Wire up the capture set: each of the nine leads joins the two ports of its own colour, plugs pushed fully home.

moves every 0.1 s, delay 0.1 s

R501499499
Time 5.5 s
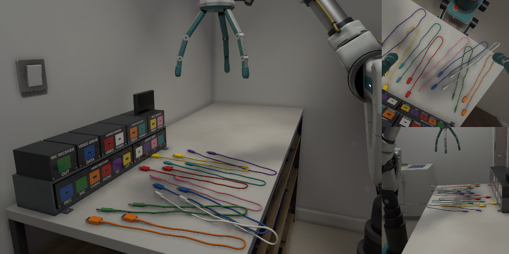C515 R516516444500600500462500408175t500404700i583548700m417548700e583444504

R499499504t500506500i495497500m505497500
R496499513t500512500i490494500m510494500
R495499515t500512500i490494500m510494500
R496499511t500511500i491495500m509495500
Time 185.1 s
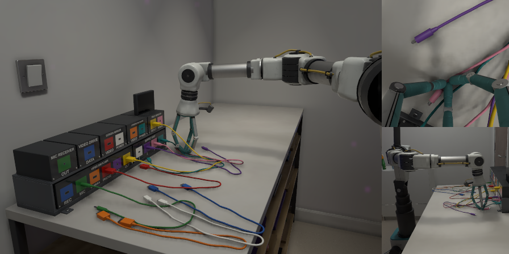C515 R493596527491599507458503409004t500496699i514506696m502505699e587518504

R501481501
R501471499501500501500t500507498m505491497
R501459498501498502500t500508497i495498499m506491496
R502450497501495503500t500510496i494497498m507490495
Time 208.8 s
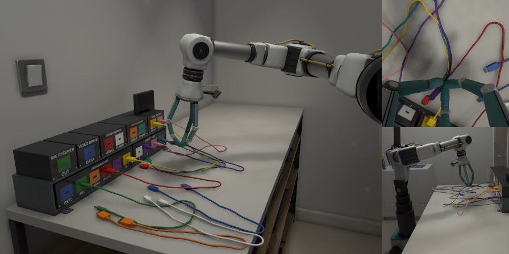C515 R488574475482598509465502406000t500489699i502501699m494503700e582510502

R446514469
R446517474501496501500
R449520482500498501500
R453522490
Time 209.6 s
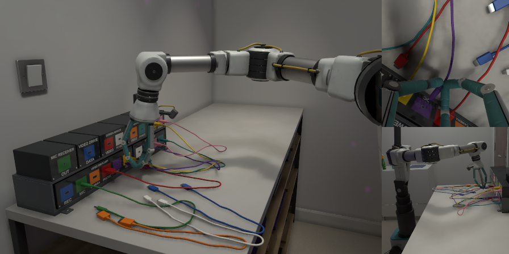C515 R459586466481598508470502405000t500489699i502501699m494503700e556513493

hold
hold
hold
R497499500501501501500
R493499501
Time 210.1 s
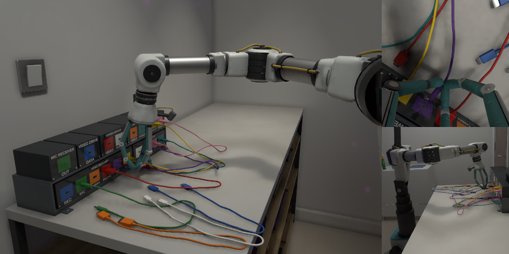C515 R458587466480598508470502405000t500489699i502501699m494503700e555514493

R491499502501501501500
R491499502
R493498502
R494498501
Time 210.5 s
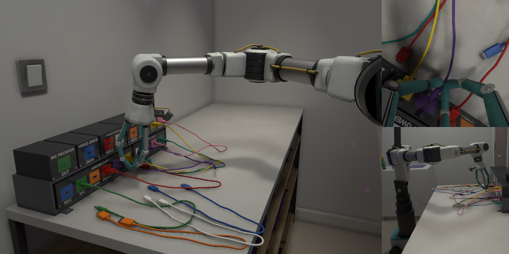C515 R455587467480597509469502405000t500489699i502501699m494503700e553514491

R496498500
R496499500
R497499501
R497499501
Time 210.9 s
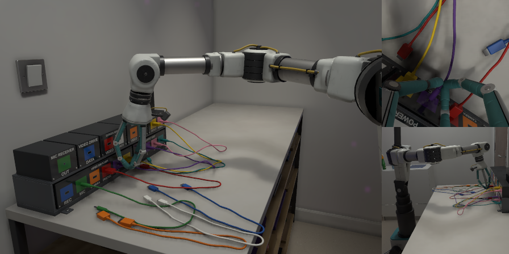C515 R453587468480597509469503405000t500489699i502501699m494503700e552514491

R497498500
R497498500t500510497i488493495m514492494
Rt500512496i485491493m516491493
Rt500514495i482490491m519490491
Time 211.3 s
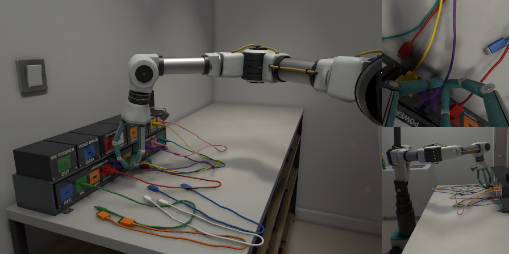C515 R453587468480598509469502405000t500490699i502501699m495503699e552514490

Rt500515494i480488490m521488490
Rt500517493i478487488m523487488
Rt500518493i477486488m524486488
hold
R498498500
R497498501
R496499501t500516494i479488490m521488490
R495499501t500510497i486492494m514492494
R495499501t500506499i492495497m508496497
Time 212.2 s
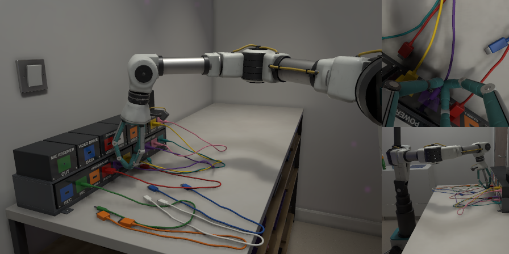C515 R452587468480598509469503405000t500490699i502501699m495502699e551514490

hold
R497498500t500506498
Ri488495495m508495496
hold
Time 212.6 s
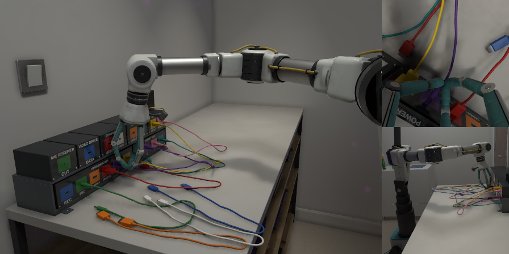C515 R451587469480598509469503405000t500491698i506502700m497502699e551514490

hold
Rm507495497
R500498499t500502499i492497496m503498498
Rt500497500i501503498m495502500
R501498498500499501500t500493501i508506499m490505501
R502499498501495500500t500493501i509507499m490505501
R503499497502490499500t500495501m491504501
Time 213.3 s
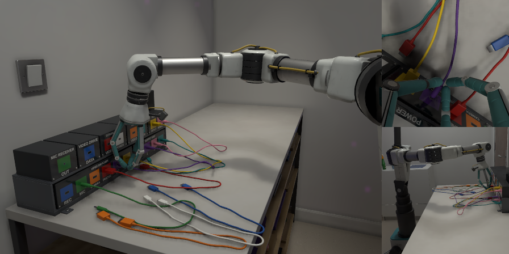C515 R451587469479597509471503404015t500485699i512507699m489506699e551514490

R504500497503487499500i503502500m497502500
R504500497503487499500
R504500498502491499500
hold
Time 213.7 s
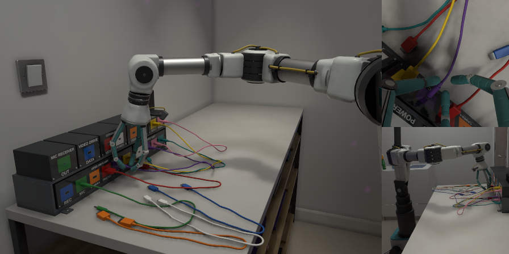C515 R452587468479597509485506401021t500483699i515509699m486508699e552514491

R501499498501498500500
hold
hold
R501498499500500500500
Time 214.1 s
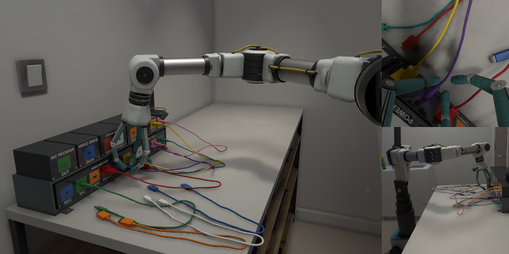C515 R453587468479597509486507401021t500483699i515509699m486508699e552514491

R501499500
R502501501
R503502501
hold
hold
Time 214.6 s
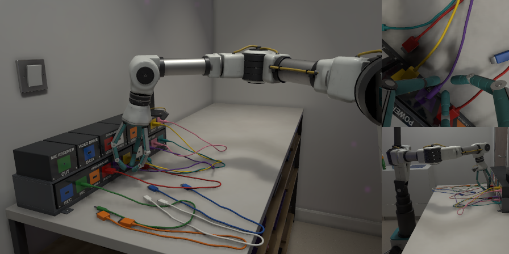C515 R453588469479597509486506401021t500483699i515509699m486508699e553515491

hold
Rt500505500i497498500m504498500
hold
Rt500505500i497498500m504498500
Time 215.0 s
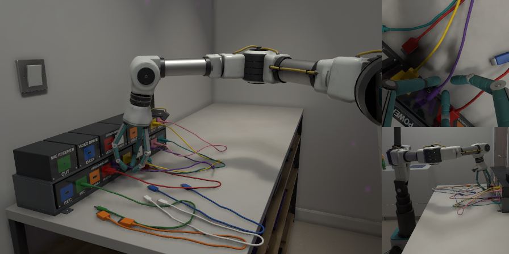C515 R453588469479597509486506401015t500487699i513507699m489507699e553515491

Rt500505500i496498500m504498500
Rt500505500m504498500
Rt500505500i496498500m504498500
Rt500506500i496497500m504497500
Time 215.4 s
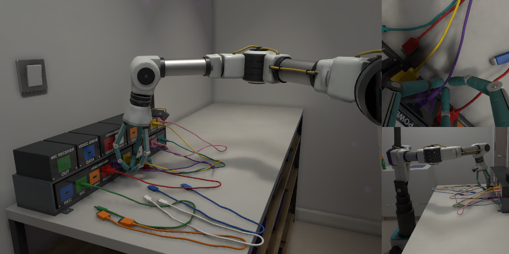C515 R453588469479597509486506401008t500491700i511506700m493505699e553515491

Rt500506499m504497500
Rt500502499i495497500m500499500
Ri494496499
Ri493496499
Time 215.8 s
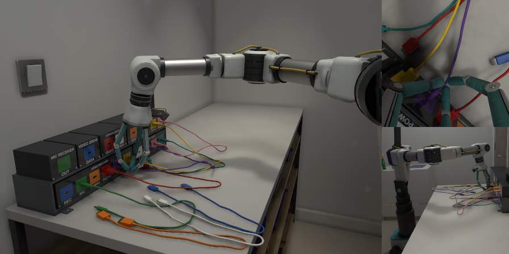C515 R453588469479597509486506401006t500491700i509505701m493505700e553515491

Ri493496498
Ri493496498
Ri493495498
Rt500506498i492495497m506496498
Rt500513495i485491493m514492494
Rm513492494
hold
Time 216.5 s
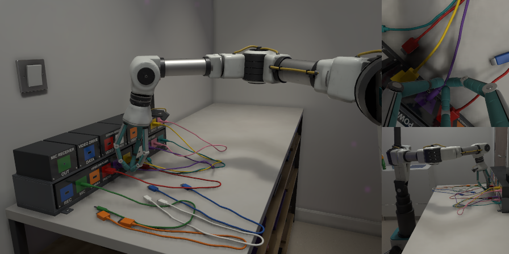C515 R453588469479597509486506401001t500492700i506504700m497504699e553515491

R500498499
Rt500511496
R499498499
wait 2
R499499499t500513495i484490492m510491495
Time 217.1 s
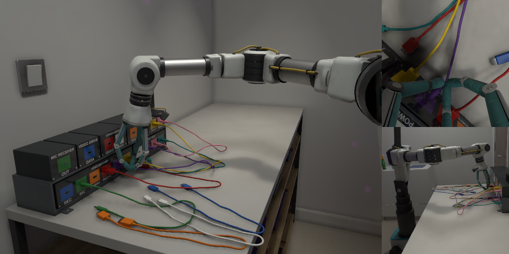C515 R453588469479597509486506401000t500492700i506504700m498504698e553515491

Rt500515494i481489491m513490493
Rt500517493i479487489m515488492
Rt500519493i476486488m518487491
Rt500521491i474485486m520485489
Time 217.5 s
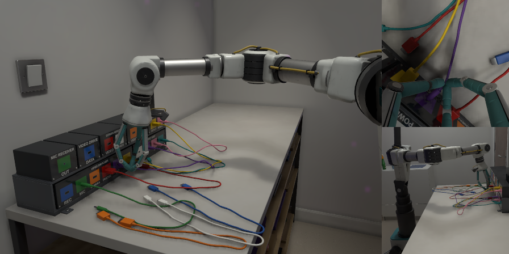C515 R453588469480597509486506401000t500492699i505504700m498504698e552515491

Rt500522490i473484485m521484488
Rt500523490i472484485m522484488
R499497500
R499496500t500524490i471483484m522483488
R498495500
R497495500
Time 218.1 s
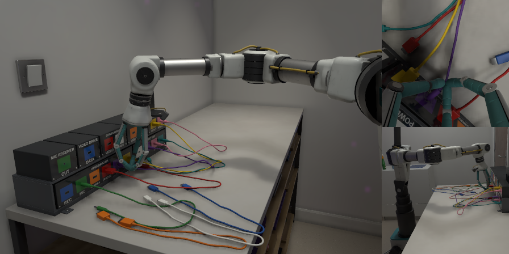C515 R453588469480597509486506401000t500493699i505504700m499504697e552514491

R496496500
R495497501
R495498502
R494498503
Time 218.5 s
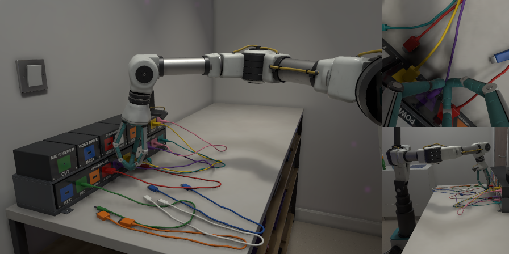C515 R453587469480598509486506401000t500493699i505504700m499504697e552514490

hold
hold
hold
R494499502t500526488i467480481m526481485
R493499503t500527487i465479479m527480483
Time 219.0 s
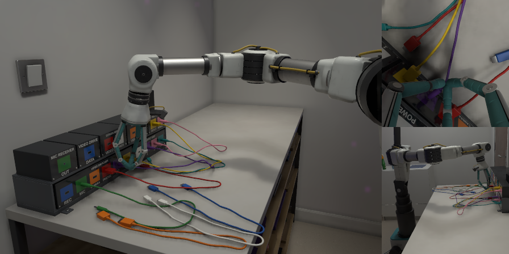C515 R452587469480598509486506401000t500493699i505504700m500505697e551514490

R492498503
R491498504
R490498504
R492499503m527480484
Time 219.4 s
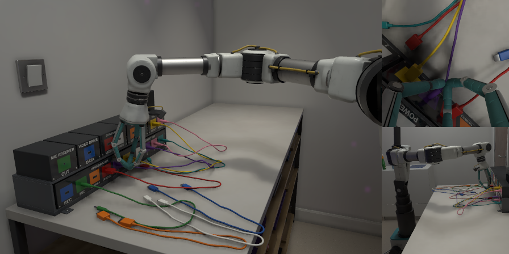C515 R451587470480598509486506401000t500494699i505504700m500505696e550515490

hold
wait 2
R497499500t500524489i469481482m523482487
R501499499t500511495i484490491m508490495
R501498498t500496500i502501498m492500502
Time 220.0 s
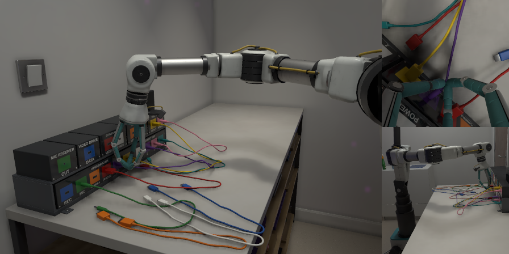C515 R451587470480598509486506401000t500493699i505504700m500505696e550515489

R501498499t500491501i509505500m486504503
R501497498t500490501i510505500m484505504
R504497498t500492501i509504501m487504503
R506492497t500498500i503501500m496501501
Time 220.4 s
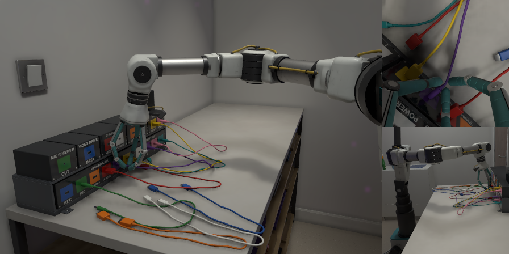C515 R451587470479597509486506401020t500484700i514508699m486508700e551514490

R508488497i499500500m501500500
R512486497e510491505
R519486498t500503500i497499500m504498499e515492508
R530488500499502500500t500505499i495497499m507496498
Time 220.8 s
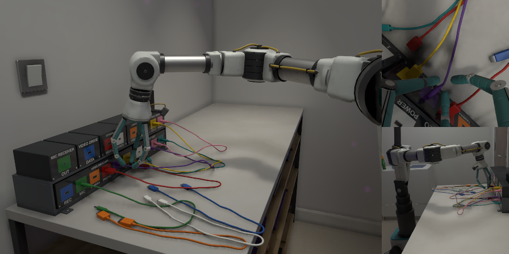C515 R454584469479597509486506401022t500483700i514508699m485509700e555512492

R541492501498504499500t500516494i481489492m521488491
R549495502498507498500t500505498i494497498m505497498
R554497502497509498500t500496502i504502502m495503502
R557498502497510498500t500493503
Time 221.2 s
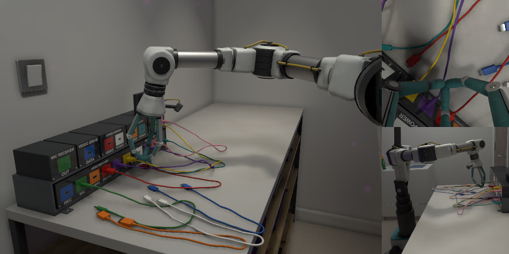C515 R468581470480598509481505402001t500492697i506503697m495503696e567511498

R557500502497509498500
R553502501498508498500
R547505501498506498500
R534509500498504498500
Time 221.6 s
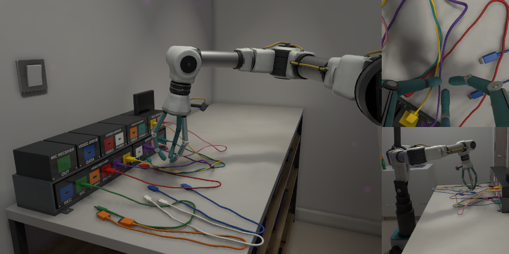C515 R487582471482598508471502404015t500486699i512507700m488507699e582513503

R522512500
R511510499500501499500
hold
hold
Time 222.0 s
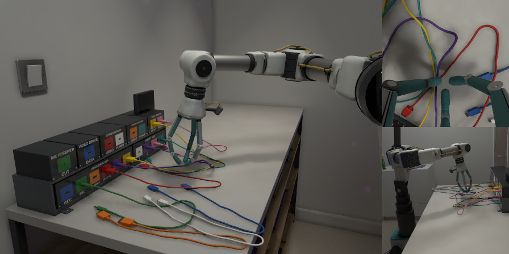C515 R494585471484598507468501405015t500486699i512507700m488507699e586515504

hold
hold
R502508498e504500501
R503516498
R503522498
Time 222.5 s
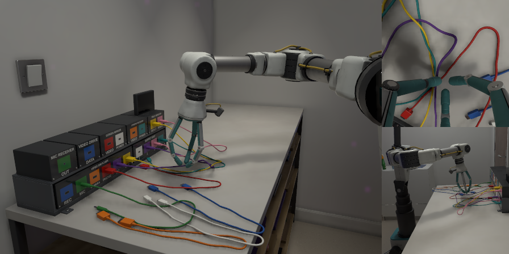C515 R495587471484598507468502405015t500486699i512507700m488507699e587515504

R501521499
R501518499
R500513499t500502500i497499500m502499500
R501510498t500505500i496497500m504498500
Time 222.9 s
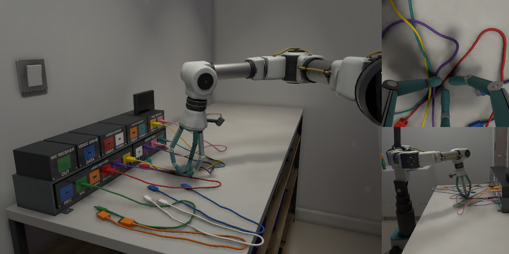C515 R495595471484598507468502405015t500486699i512507700m488507699e587517504

R501508498i496497500
Rt500504500i497498501m504498500
Rt500504500i498499501m504498500
Ri498499501
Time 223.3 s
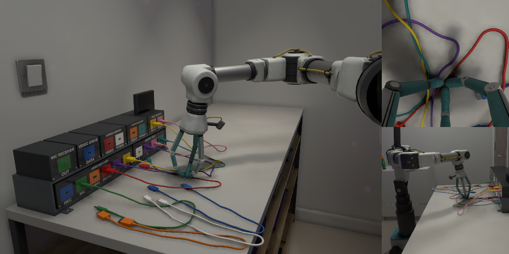C515 R495596471484598507468502405004t500490699i506503698m492505699e587517504

Rt500504500i498498501m504498500
Rt500504500i498498501m504497500
Ri497498501m505497500
Rt500505500m506497499
Ri496497500m506497499
Rt500506500m507497499
R499504499t500507499i495497500
R499503499
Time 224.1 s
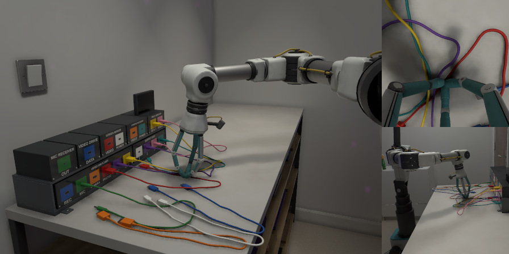C515 R495595471484598508468502405000t500492701i503502700m495502701e586517504

R499503499t500508499
R504502497t500509499
R510502493t500505498i496498498m506497497
R519502487t500510495i489494495m514493494
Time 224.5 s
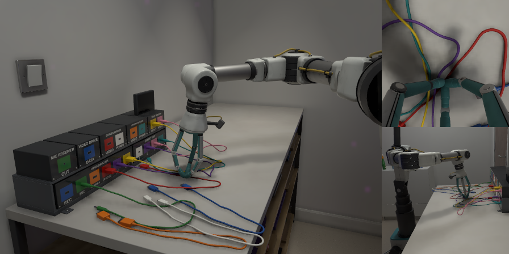C515 R495595471484598508468502405000t500494702i503503701m495503702e587517504

R526502483t500515494i483489492m519489491
R530501482t500518493i480488491m522487489
R532501482
R532501481
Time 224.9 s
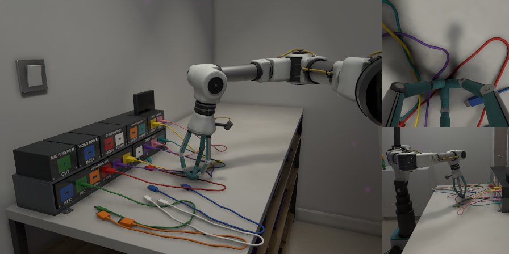C515 R503595466483598507468502405000t500494700i502503700m495502701e593518505

R532501481
R532501482e520499501
R532501483
R532501483
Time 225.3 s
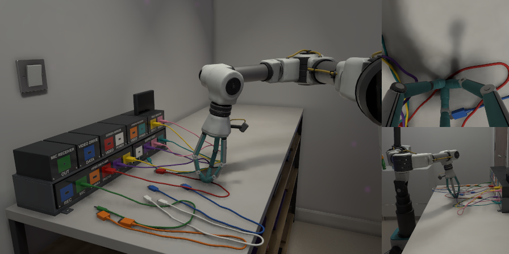C515 R512595461483598507468502405000t500494700i502503700m495502701e597518505

R532501482
R531501483
R529501485
R522501488t500514494i484489492m520490491
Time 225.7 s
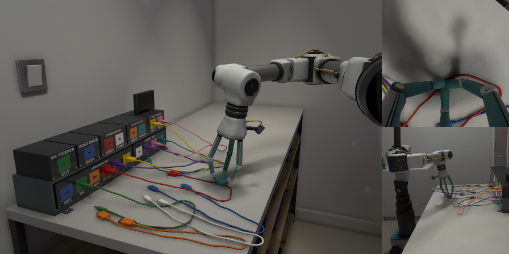C515 R524595455483598507468502405000t500494700i502503700m495502701e605518505

R514500492t500505497i495495496m509496495
Rt500494499i507502499m496503498
R502499498t500491499i511505499m492506498
R501497499t500490500i512505500m492506499
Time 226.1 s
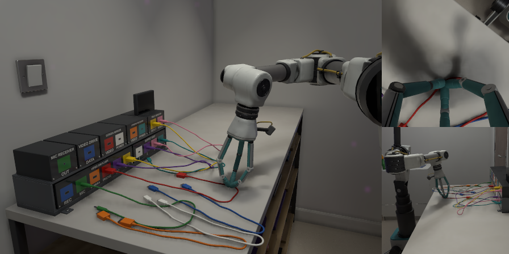C515 R528596453484598507468502405001t500492699i504504699m493503700e607518505

R500494499t500493500i511505501
R501487498t500498500i508503501
R500479498t500501500i501501500
R501477498i498499500
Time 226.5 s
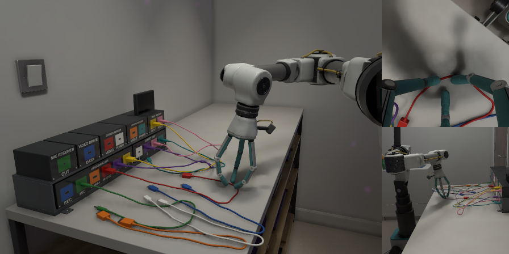C515 R528593453484598507468502405022t500483699i517509699m486508699e607518505

R500484499
Ri498499500
hold
hold
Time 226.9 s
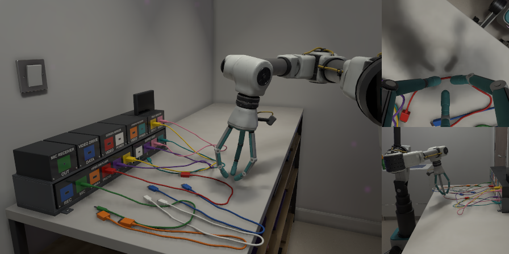C515 R528589453484598507468502405019t500485699i514508699m486508699e607517505

hold
hold
R496489501t500499500
R489480506t500501500i498499500m502499500
